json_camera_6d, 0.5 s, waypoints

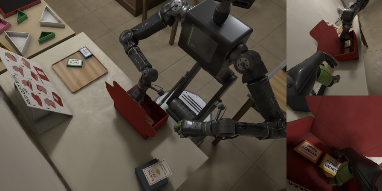R -43 67 1308, -5 52 85, -73 56 -38, 69, tips 15 4 125, 24 87 125, 7 90 125, -10 40 65, -21 39 58. L 185 165 1105, -22 47 86, 93 36 5, 30, tips 15 -24 124, 23 -69 126, 6 -69 125, -10 -40 66, -22 -39 59. Base. Camera 1171, 5 -52 -85
{"right": {"position": [-0.043, 0.067, 1.308], "rotation": [0.678, 0.645, -0.352, -0.733, 0.561, -0.385], "gripper": 0.069, "thumb": [0.015, 0.004, 0.125], "index": [0.024, 0.087, 0.125], "middle": [0.007, 0.090, 0.125], "ring": [-0.010, 0.040, 0.065], "little": [-0.021, 0.039, 0.058]}, "left": {"position": [0.185, 0.165, 1.105], "rotation": [0.289, -0.807, 0.515, 0.931, 0.362, 0.045], "gripper": 0.030, "thumb": [0.015, -0.024, 0.124], "index": [0.023, -0.069, 0.126], "middle": [0.006, -0.069, 0.125], "ring": [-0.010, -0.040, 0.066], "little": [-0.022, -0.039, 0.059]}, "base": [0.000, 0.000, 0.000]}

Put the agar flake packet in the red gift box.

{"right": {"position": [-0.061, -0.002, 1.239], "rotation": [0.678, 0.645, -0.352, -0.733, 0.561, -0.385], "gripper": 0.064, "thumb": [0.015, 0.007, 0.125], "index": [0.024, 0.086, 0.125], "middle": [0.007, 0.087, 0.126], "ring": [-0.010, 0.040, 0.064], "little": [-0.021, 0.039, 0.059]}, "left": {"position": [0.186, 0.166, 1.105], "rotation": [0.289, -0.807, 0.516, 0.931, 0.362, 0.045], "gripper": 0.030, "thumb": [0.015, -0.024, 0.125], "index": [0.023, -0.069, 0.126], "middle": [0.006, -0.069, 0.126], "ring": [-0.010, -0.040, 0.066], "little": [-0.021, -0.039, 0.059]}, "base": [0.000, 0.000, 0.000]}
